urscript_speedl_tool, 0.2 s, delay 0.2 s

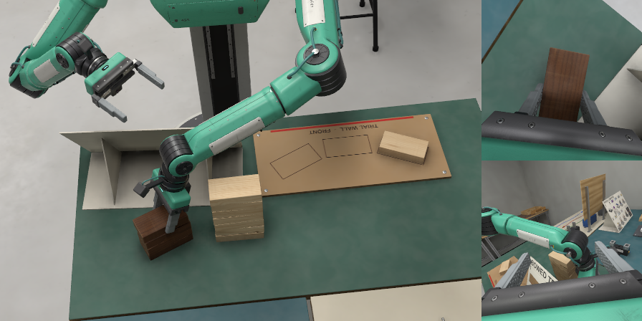R -283 1146 1076, 76 14 -63, -64 4 -77, 110. L -260 1415 938, -28 95 -16, -50 0 87, 59. Base. Camera 1516, -4 79 61, 100 5 0

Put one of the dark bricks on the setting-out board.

speedl(in_tool([0.000, 0.000, 0.000, 0.00, 0.00, 0.00]), a=5) # right
rq_move(0) # right
speedl(in_tool([0.046, -0.006, -0.165, -0.04, -0.01, 0.13]), a=5) # left
rq_move(145) # left
set_base([0.000, 0.000, 0.00])
